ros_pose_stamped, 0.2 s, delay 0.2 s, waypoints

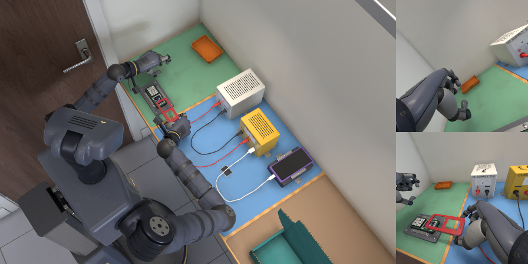R 429 163 925, 10 70 -71, 99 -14 1, 28, tips 15 17 124, 16 76 126, 6 45 63, -10 43 56, -22 41 51. L 535 362 967, 57 -6 -82, -81 9 -57, 23, tips 17 -20 107, 17 -73 108, 6 -44 75, -10 -40 67, -21 -39 60. Base. Camera 46 -470 2372, 27 33 -91, 78 -63 0
right_pose: {position: {x: 0.4289, y: 0.1625, z: 0.9249}, orientation: {x: -0.696, y: -0.608, z: -0.291, w: 0.247}}
right_gripper: {position: 0.0284}
right_thumb: {thumb_x: 0.0151, thumb_y: 0.0171, thumb_z: 0.1244}
right_index: {index_x: 0.0159, index_y: 0.0759, index_z: 0.1255}
right_middle: {middle_x: 0.0064, middle_y: 0.0450, middle_z: 0.0629}
right_ring: {ring_x: -0.0103, ring_y: 0.0428, ring_z: 0.0562}
right_little: {little_x: -0.0220, little_y: 0.0415, little_z: 0.0506}
left_pose: {position: {x: 0.5354, y: 0.3622, z: 0.9672}, orientation: {x: -0.636, y: 0.711, z: -0.223, w: 0.200}}
left_gripper: {position: 0.0231}
left_thumb: {thumb_x: 0.0169, thumb_y: -0.0204, thumb_z: 0.1066}
left_index: {index_x: 0.0167, index_y: -0.0732, index_z: 0.1077}
left_middle: {middle_x: 0.0061, middle_y: -0.0438, middle_z: 0.0746}
left_ring: {ring_x: -0.0100, ring_y: -0.0403, ring_z: 0.0666}
left_little: {little_x: -0.0211, little_y: -0.0391, little_z: 0.0596}
base: {forward: 0.0000, left: 0.0000, turn_left: 0.000}

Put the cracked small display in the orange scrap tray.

right_pose: {position: {x: 0.4201, y: 0.1081, z: 0.9243}, orientation: {x: -0.689, y: -0.615, z: -0.287, w: 0.252}}
right_gripper: {position: 0.0130}
right_thumb: {thumb_x: 0.0171, thumb_y: 0.0404, thumb_z: 0.1194}
right_index: {index_x: 0.0180, index_y: 0.0521, index_z: 0.1198}
right_middle: {middle_x: 0.0064, middle_y: 0.0445, middle_z: 0.0632}
right_ring: {ring_x: -0.0107, ring_y: 0.0422, ring_z: 0.0560}
right_little: {little_x: -0.0214, little_y: 0.0410, little_z: 0.0509}
left_pose: {position: {x: 0.5261, y: 0.3474, z: 0.9613}, orientation: {x: -0.637, y: 0.727, z: -0.196, w: 0.165}}
left_gripper: {position: 0.0228}
left_thumb: {thumb_x: 0.0159, thumb_y: -0.0203, thumb_z: 0.1067}
left_index: {index_x: 0.0167, index_y: -0.0728, index_z: 0.1080}
left_middle: {middle_x: 0.0061, middle_y: -0.0438, middle_z: 0.0740}
left_ring: {ring_x: -0.0101, ring_y: -0.0403, ring_z: 0.0658}
left_little: {little_x: -0.0209, little_y: -0.0389, little_z: 0.0597}
base: {forward: 0.0000, left: 0.0000, turn_left: -0.001}
